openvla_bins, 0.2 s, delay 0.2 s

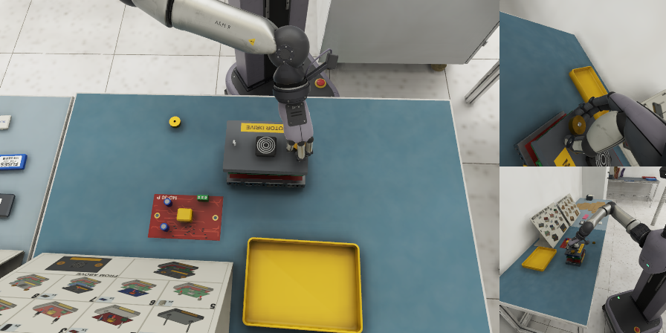R 100 -48 718, 4 34 94, 18 92 -35, 33, tips 12 16 104, 20 62 106, 5 62 105, -8 34 55. Base. Camera 775, -5 -36 -93

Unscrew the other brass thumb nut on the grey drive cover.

128 128 128 133 159 205 103 128 128 128 128 128 128 128 128 128 128 128 128 128 128 128
